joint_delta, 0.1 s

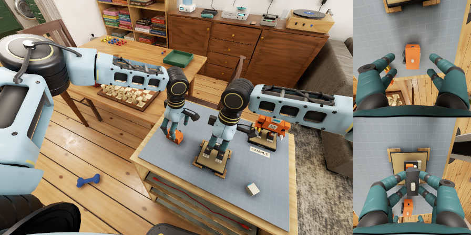R joints 96 25 -103 99 99 -80 -97, 431 -49 110, -9 2 -100, -98 20 9, 18, tips 19 -16 129, 19 18 131, -19 18 131, -19 -16 130. L joints 106 31 -118 97 102 -69 41, 481 118 97, 0 0 -100, -94 34 0, 67, tips 19 42 131, 19 -42 131, -19 -42 131, -19 42 131. Torso joints 676. Base. Camera 130 21 574, 64 17 -75, 26 -97 0

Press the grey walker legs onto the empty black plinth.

R500501500500500499499485t500539472i500447443m500447443r500550447 L500500500500500500500501t500500500i500500500m500500500r500500500 B500500500
